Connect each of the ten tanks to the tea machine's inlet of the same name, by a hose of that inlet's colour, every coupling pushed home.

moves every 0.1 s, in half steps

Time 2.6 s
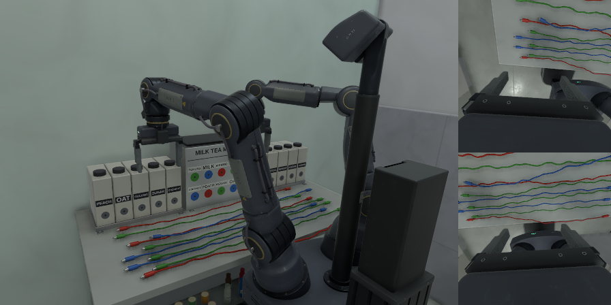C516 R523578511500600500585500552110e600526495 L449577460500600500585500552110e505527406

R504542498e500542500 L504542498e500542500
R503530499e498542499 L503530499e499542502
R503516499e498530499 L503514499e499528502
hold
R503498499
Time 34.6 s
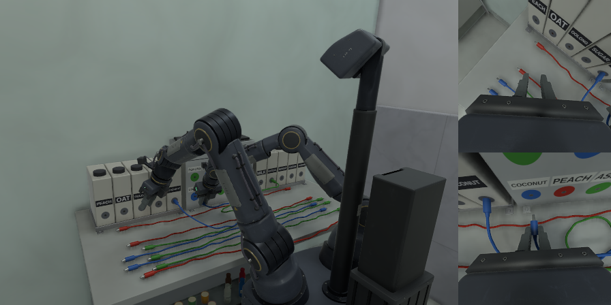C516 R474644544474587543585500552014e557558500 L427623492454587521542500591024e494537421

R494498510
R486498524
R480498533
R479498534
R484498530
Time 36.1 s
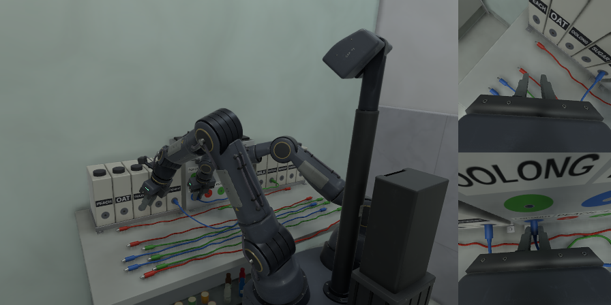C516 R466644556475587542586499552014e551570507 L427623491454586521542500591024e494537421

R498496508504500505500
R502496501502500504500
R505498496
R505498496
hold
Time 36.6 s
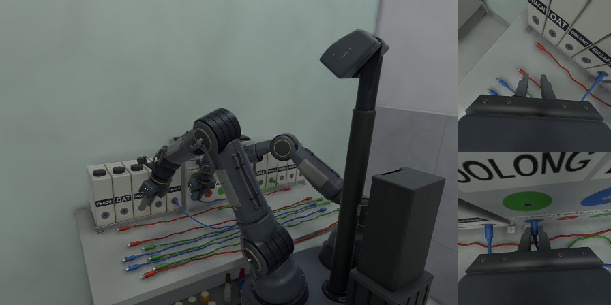C516 R466644556474586543585500552014e552567506 L427623492454587521542500591024e494537422

R505498496500500500500
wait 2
R505498496500500500540 L503498499500500500540
R505498496500500500540 L503498499500500500540
R505498496498500499540 L503498499500500500540
R505498496498500499540 L504498498500500500540
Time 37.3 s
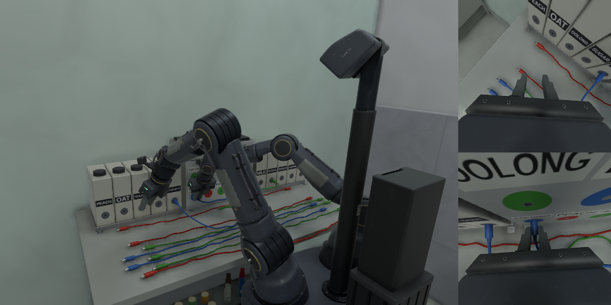C516 R466644556474586543585500552014e552567506 L427623492455587521542500591038e494537421

R505498496500502500540 L504498498500500500540
R504496498500502500540 L501498498500500500540
R503498499500500500540 L502498501500500500532
R503500499500500500540
R504498500500500500540 L503498499
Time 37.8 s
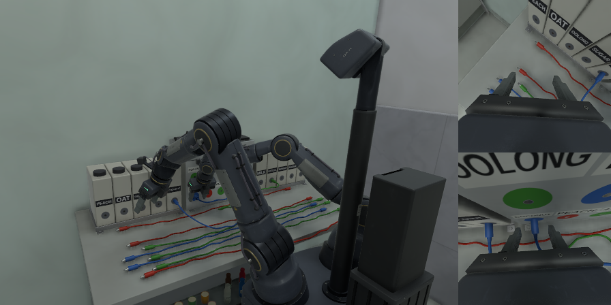C516 R467644555474587543586500552064e552567506 L427623492455587521542500591086e494537421

R503496499500500500540
R503498499500500500531
hold
hold
hold
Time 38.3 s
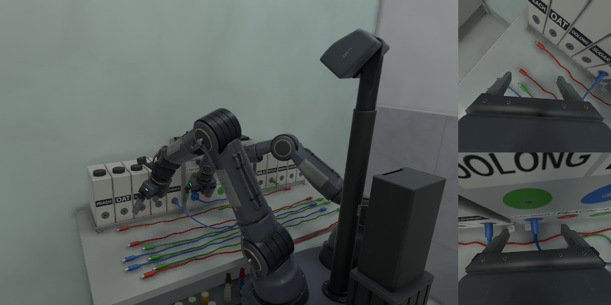C516 R467644555474587543586500552109e552567506 L427623491455587521542500591096e494537421

R505490496 L502498501
R508474491 L501502503
R518452483 L497506505
R531430476 L493508508
R550424486 L492510509
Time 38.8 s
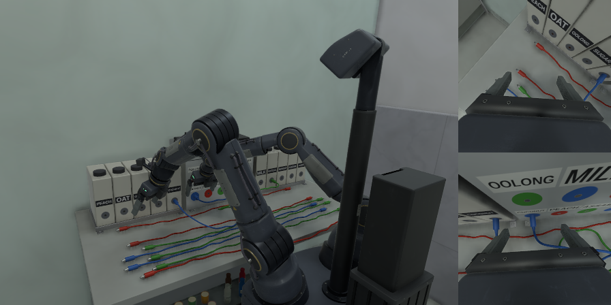C516 R471632552474586543585500552109e557560504 L425625493455587521542500591096e493538423

R576440509500502500500 L491514511500498500500
R594462531500508500500 L490514513499494502500
R600484546500520500500 L489514510501488503500
R597496552500530500500e543476510 L490512508502482501500
R589498549500536500500 L489512507500478500500
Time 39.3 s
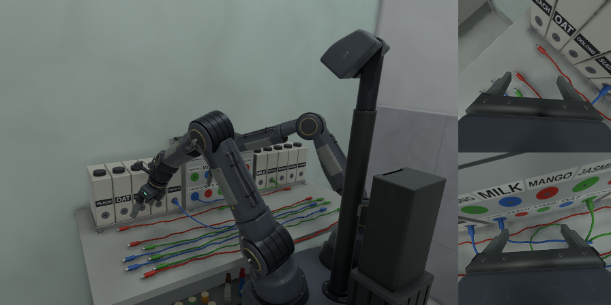C516 R495626562481586547593500537109e573548505 L422629496453587516532500595096e490540429

R581498544500536500500 L491510507500476500500
R583498545498538499500 L492510505500474500500e487510529
R584498543498538499500 L492510505500476500500
R584498543501540498500 L491512507500476500500
R580500541501538498500 L494512506500476500500
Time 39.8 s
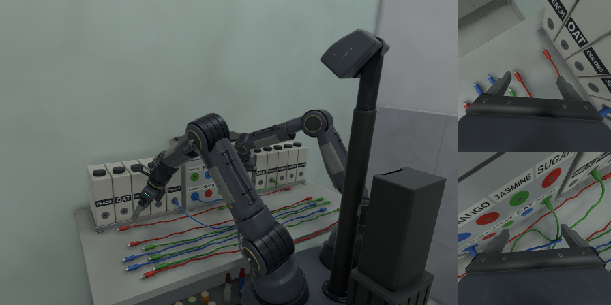C516 R517626574499587550600500502109e578545505 L419633498451587505509500600096e487542438

R582498542500538500500 L492510505502476501500
R582498542500538500500 L492510505502476501500
R583498541500538500500 L493510508500476500500
R581500540500538500500 L491510507499476502500
R583498541500538500500 L492510505499476502500
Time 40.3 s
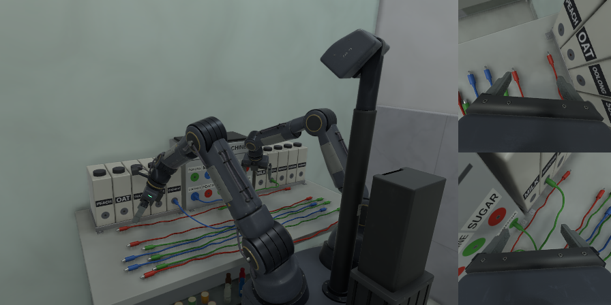C516 R539626585516587547594500467109e581544507 L416636499450586493486500599096e486546447

R578498540500536500500 L494510506500476500500
R580498541500538500500 L492510505500476500500
R580500539501538498500 L492512505500478500500
R582500538501538498500 L492512505500476500500
R580500539500538500500 L492510505500476500500
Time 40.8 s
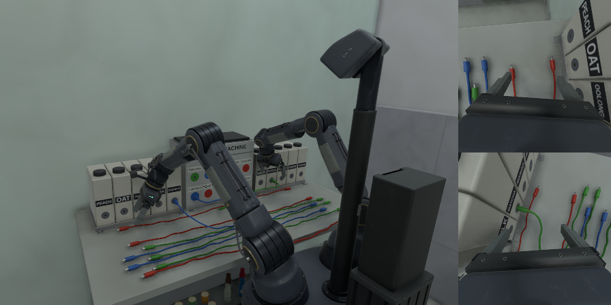C516 R560626596532587538577500436109e583546513 L414640501453587482464500593096e484551455

R581502540500538500500 L494510506500476500500
R581516540500534500500 L494512506500478500500
R586534543500530500500 L490514508502482501500
R577554542500520500500 L489514510502488501500
R558570532500508500500 L490512508500494500500
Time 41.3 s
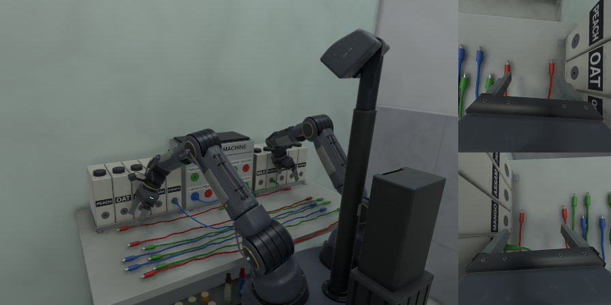C516 R581635608541587528558499418109e584552523 L411644503457587475449500586096e481557462

R539570521 L491510507
R523556512 L494508506
R511532504502500501500 L498504503
R504512500 L500500500
hold
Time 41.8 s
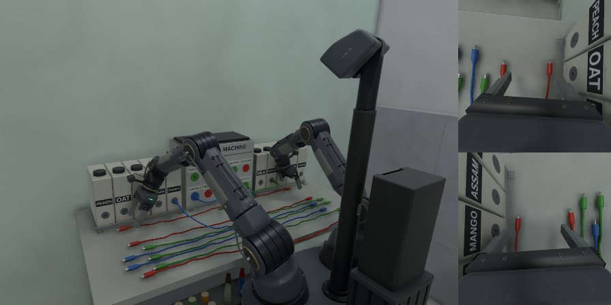C516 R585646611541587529557500418109e584557528 L410645505457587475449500586096e480560464

hold
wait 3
R498498499 L499498497
hold
R499498497
hold
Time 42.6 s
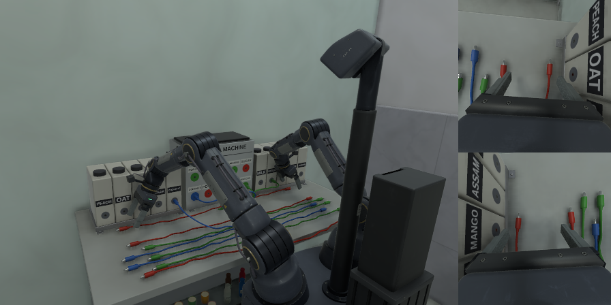C516 R585645610541587529557500418109e583557528 L410645504457587475449500586096e480560464

hold
R499492497500496500460
R493486496500490500460
R491484495500480500460
R493486496500472500500
R492486498500468500460
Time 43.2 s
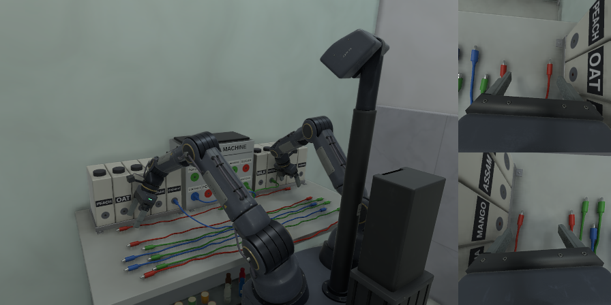C516 R583643610537587534568500427091e586554525 L410645504457587475449500586096e480560464

R490486497500466500460
R490486497500464500460
R492486498500464500460
R492488498500466500460
R492488498500464500466
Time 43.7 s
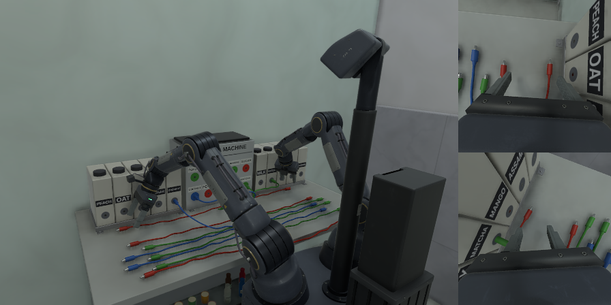C516 R580639610524587544588500452044e593548522 L410645504457587475449500586096e480560464

R489488498502464501500
R489488498502464501500
R490490501500464500500
R491494507500466500500
R493500508500466500500
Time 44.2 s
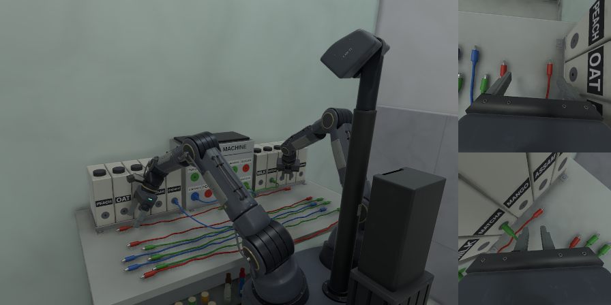C516 R577637610508586550599500485024e602545521 L410645504457587475449500586096e480560464

R495506509500466500500
R498508508500464500500
R499510506499464502500
R499510506499464502500
R499510506500464500500
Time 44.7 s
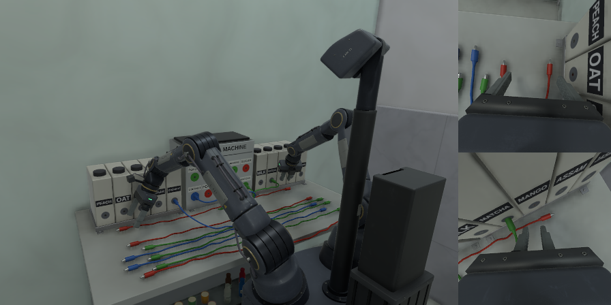C516 R576640613491587549598500518024e612547525 L410645504457587475449500586096e480560464

R500510504500466500500
R500510504500464500500
R501508505500466500500
R501510505502470501500
R504516509502478501500
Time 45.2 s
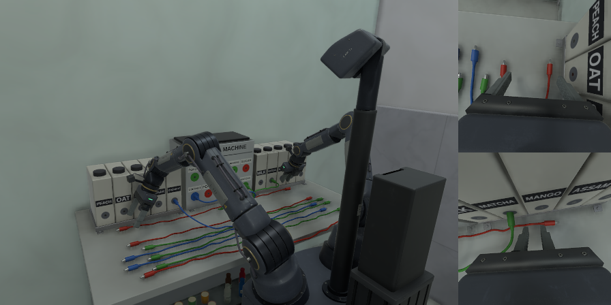C516 R576643614476587544588500547024e623551530 L410645504457587475449500586096e480560464

R505518510500490500500
R503512507500496500500
hold
R501498498
hold
R500498500500500500483
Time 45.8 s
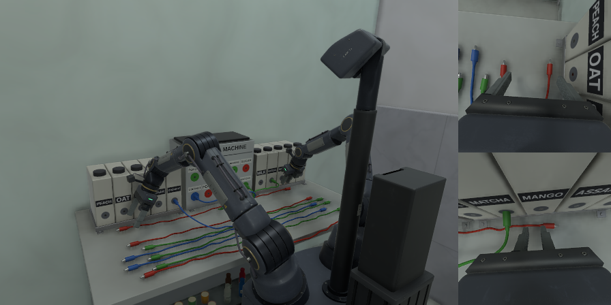C516 R577646616474586543586500552024e624554532 L410645504457587475449500586096e480560464

R498502503503500502500
R494510510507500504500
R489518519514500508500
R486524524517500510500
R487530522515500509500
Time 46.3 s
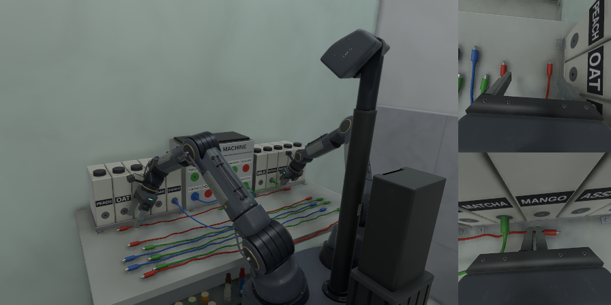C516 R574650620470581550586500552004e624556535 L410645504457587475449500586096e480560464

R490532517512500507500
R494530510509500505500
R499522502
R505514491
R511506481
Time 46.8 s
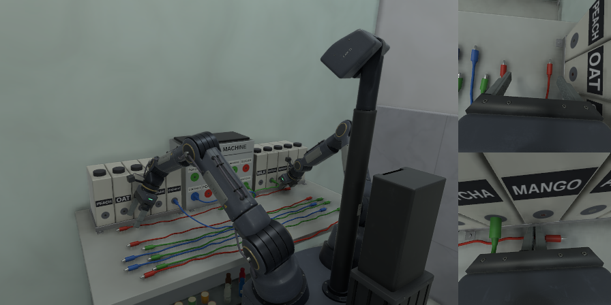C516 R573657622467577555585500552004e623560539 L410645505457587475449500586096e480560464

R518502474
R520500467
R521498466
R520498467
R518500471
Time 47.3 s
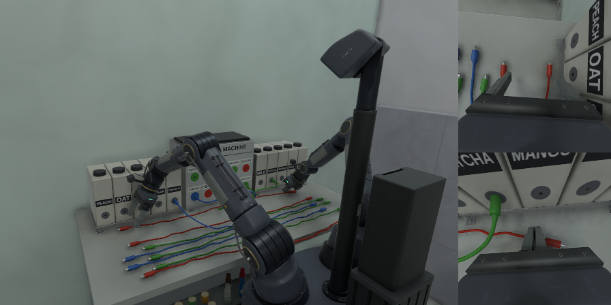C516 R578657615467576555586500552004e626556535 L410645504457587475449500586096e480560464

R514498476
R509498485
hold
hold
hold
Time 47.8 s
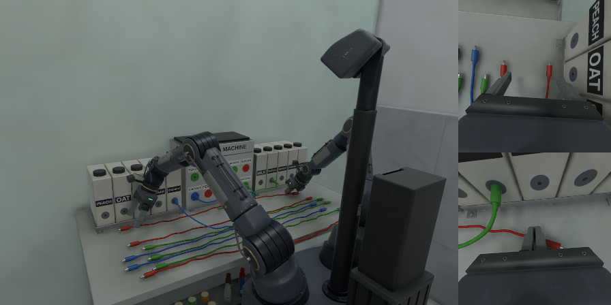C516 R580657612467577555586500552004e627555533 L410645504457587475449500586096e480560464

hold
R501498498500500500525
hold
hold
hold
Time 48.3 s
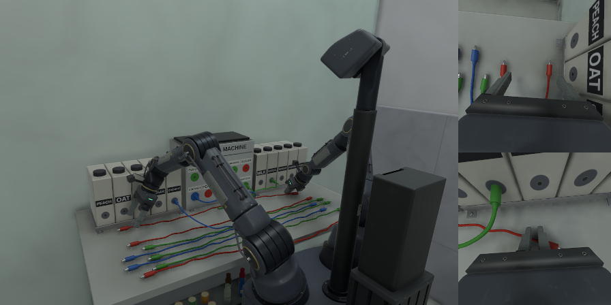C516 R580657612467577555586500552020e627555533 L410645504457587475449500586096e480560464

hold
hold
hold
R501490494500502500500
R506480490500504500500
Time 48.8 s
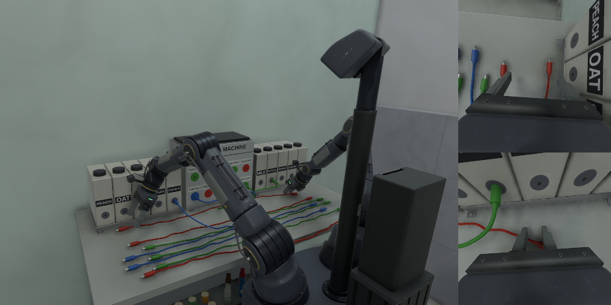C516 R580657611467577555586500551029e627554532 L410645505457587475449500586096e480560464

R507478488498512499500
R509486493497524498500
R507488497497532498500
R508490495497536498500
R508490495498538499500
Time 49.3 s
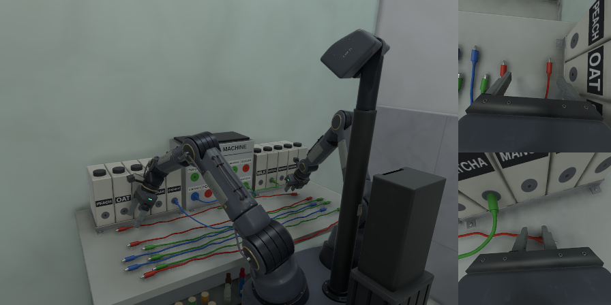C516 R582653610481579559595500531029e610548526 L410645504457587475449500586096e480560464

R509490496498538499500
R511490497497536498500
R509492496497536498500
R510492495497536501500
R509492493497536501500
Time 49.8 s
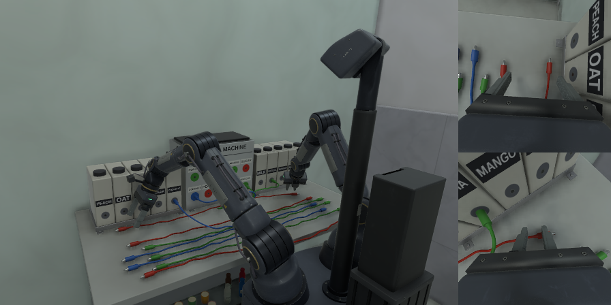C516 R584651609501580560600500497029e588548519 L410645504457587475449500586096e480560464

R510492495496536500500
R508492495496536500500
R509492493497536501500e447522487
R509492493497536501500e455522489
R509492493497536501500e457524493
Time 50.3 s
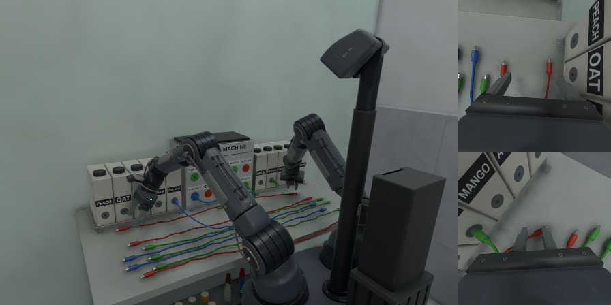C516 R586649607520582553593500464029e573552514 L410645504457587475449500586096e480560464

R507492492497536501500e459526494
R507492492497536501500e464526497
R507492492497536501500
R507492492496536502500
R507492492496536502500
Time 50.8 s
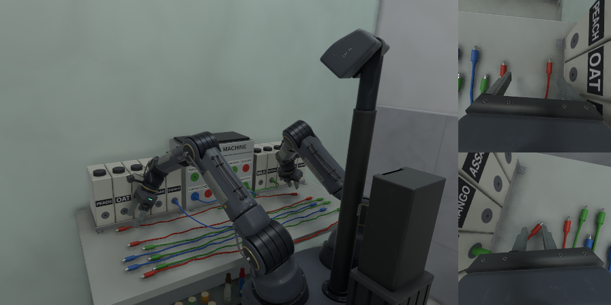C516 R587647606536584541576500435029e564559513 L410645504457587475449500586096e480560464

R507492492498536503500
R505492491499534502500
R505492491499536502500
R504492493498536503500
R504492498498536503500
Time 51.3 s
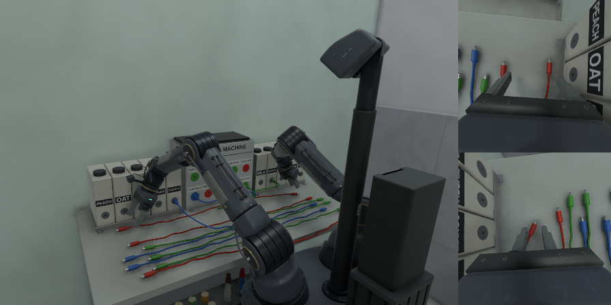C516 R588645604545586526549500413029e560565516 L410645504457587475449500586096e480560464

R500494500498532503500
R497502505499522502500
R494508510499514502500
R498508508
hold
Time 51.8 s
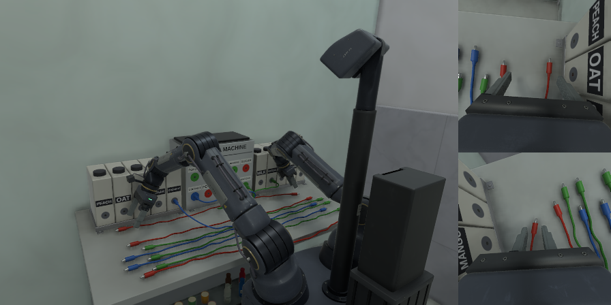C516 R587646606548587516532499405029e560570522 L410645504457587475449500586096e480560464

hold
R500498500500500500540 L495506497500500500497
R502500497500500500540 L489516496
R511506474502500501540 L480530490
R518514455502498501540 L477540488
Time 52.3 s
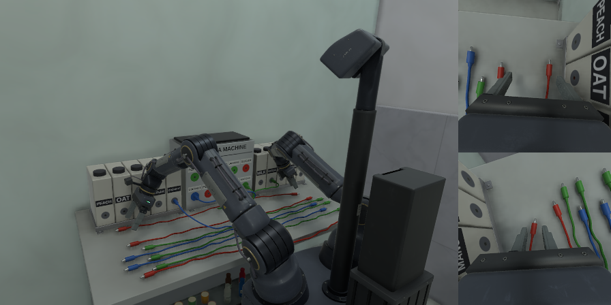C516 R588646604547587516532500405037e560569520 L407649504457587474449500586093e478562465

R510526464500498500540 L478540489
R498536487500498500532 L485530493
R498540499500498500500 L490524494
R504534500 L494518494
R508524502 L498508496
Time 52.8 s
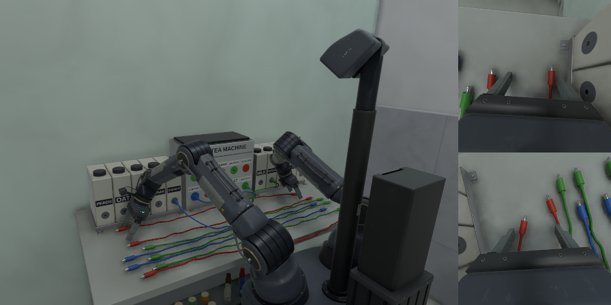C516 R589655600547587517534500406084e558570518 L403658502457587475449500586093e475567467

R508518502
R506510501
hold
hold
R501498498500500500460 L503498499499500502460
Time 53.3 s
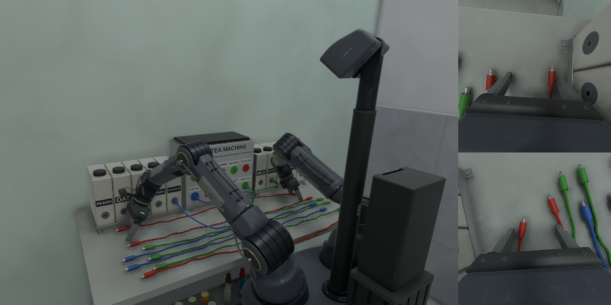C516 R590658600547587517534500406084e558572520 L402658502457587475449500586093e475568467

R501498498500500500460 L503498499499500502460
R500500500500500500460 L503498499500500500460
L501498498500500500460
L501498498500500500460
R503498499500500500460 L503498499500500500460
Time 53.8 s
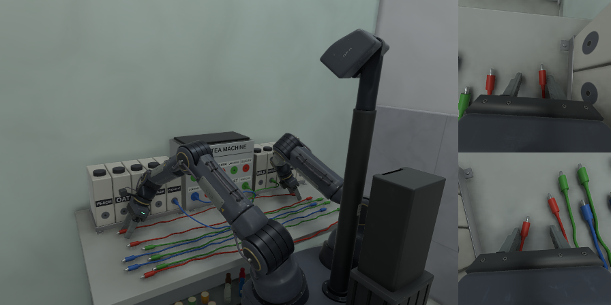C516 R590658600547587517534500406055e558572520 L402658502457586474449500586053e475568467

R504498498500500500460 L503498499500500500460
R503498499500500500460 L503498499500500500460
L501498498500500500460
R501500498 L501498498500500500472
hold
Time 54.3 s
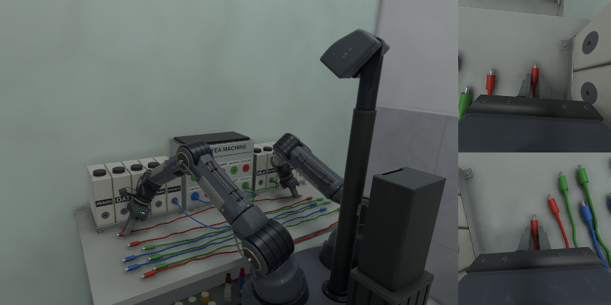C516 R590658600547586517534500406015e558572520 L403658502457586474449500586014e475568467

hold
hold
hold
R498486496 L507486497
R491468495500498500500 L512472496502502501500
R484442492502494501500 L518450497502506501500
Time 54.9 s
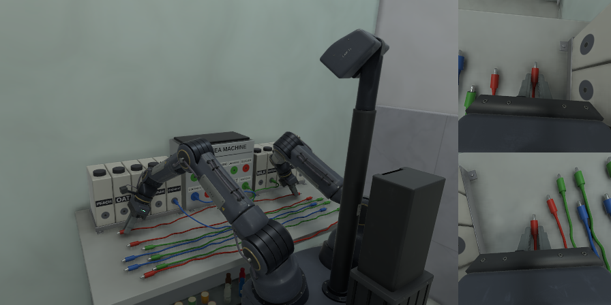C516 R588653599547586517535500406015e558570518 L404654501456586475450500587014e476565466

R478428489500488500500 L523438497500510500500e516462470
R482438491500478500500 L520446498500520500500
R483452497500468500500 L516458500500528500500
R487462499500464500500 L513466501500530500500
R486466496500464500500 L511468502500530500500
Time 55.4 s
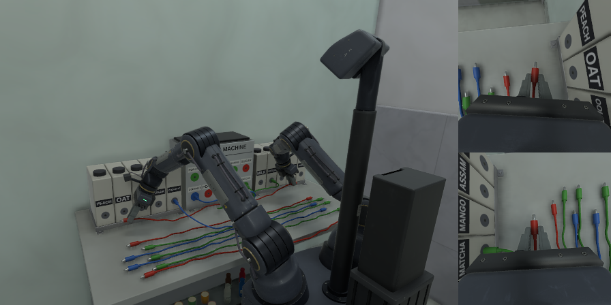C516 R583639598541586529558500418015e561559509 L408642501452586485470500595014e480555457

R484466495500464500500 L511470502500532500500
R485468493500464500500 L513470501500532500500
R484470492500464500500 L515472502500532500500
R480470490500464500500 L517472503500532500500
R478474489500466500500 L518474501500530500500
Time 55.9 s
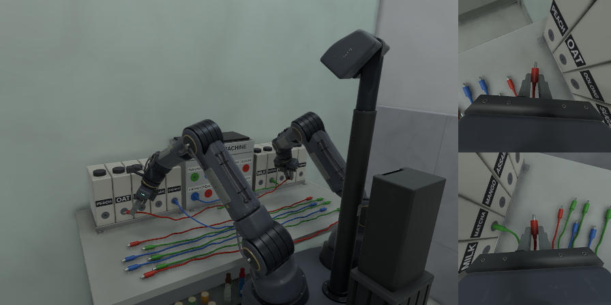C516 R578631596529586541582500442015e569549502 L412635502450586500500500600014e483548447

R477476488500466500500 L521474503500532500500
R476476486500464500500e531472479 L523476505500532500500
R476476486499464502500e533472480 L525478506500532500500
R474480485499464502500e538474483 L526480507500530500500
R474482482500464500500 L528482508500532500500
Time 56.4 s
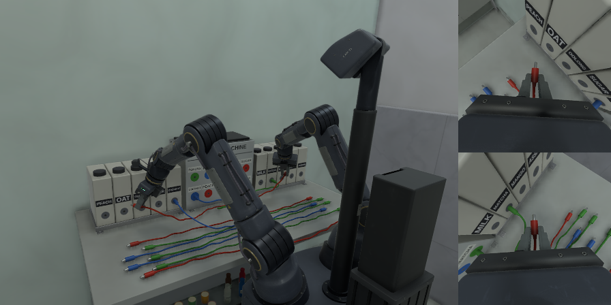C516 R571625593514587548596500473015e578541496 L418629504452586515529500596014e485544438

R472484481500464500500 L531486507500532500500
R472486481500464500500 L531490507500530500500
R470488480500464500500 L532492510500532500500
R471488478500464500500 L532494510500532500500
R470490477499466502500 L534496509500532500500
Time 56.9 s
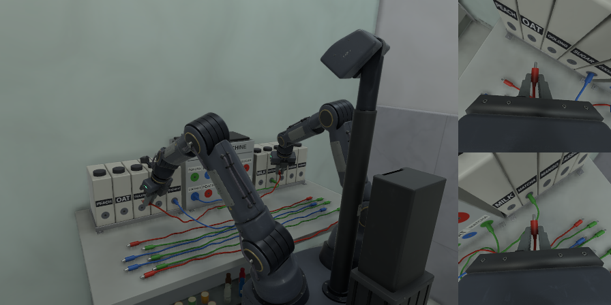C516 R562622587497587550600500506015e590536493 L426627506458586528556500583014e487541430

R471492475499464502500 L534500509500532500500
R472492476500464500500 L533502511500532500500
R471490478500464500500 L533504511499532497500
R470492477500464500500 L532504512501530498500
R465490472499464502500 L534510513500530500500
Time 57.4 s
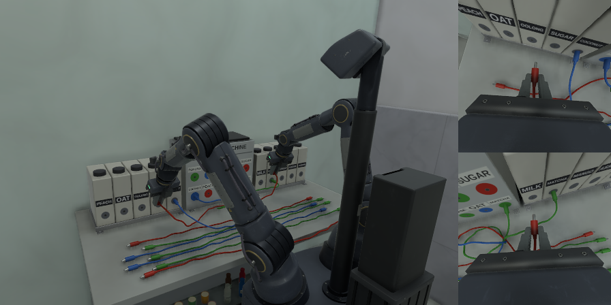C516 R554620581481587546592500539015e601533494 L434629510469587539578500563014e487541426

R453488462499470502500 L537524524500528500500
R438486460500478500500 L535538535500522500500
R426494476500486500500 L519552542500512500500
R427502501 L500556539
R446508519 L490546532
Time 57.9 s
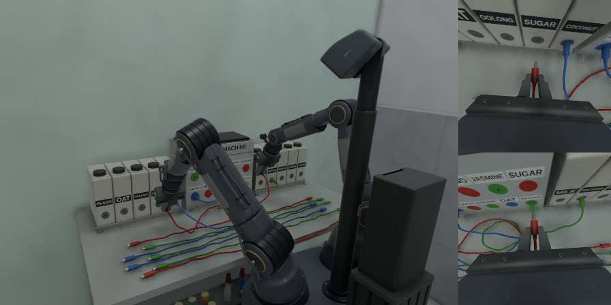C516 R536619576474587543585500552015e597534495 L439641520474587543586500552014e481546433

R471508525 L492528521
R491504515 L498512508
hold
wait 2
R503500499
hold
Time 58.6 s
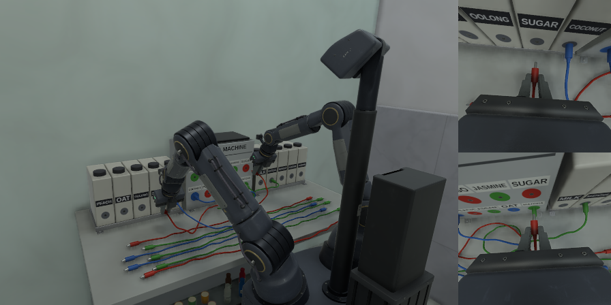C516 R533620579474587543586500552015e593536498 L438644522474587543586500552014e479548437

R504500500
hold
hold
hold
R494498510 L493498512
R484498523500498500500 L485498526
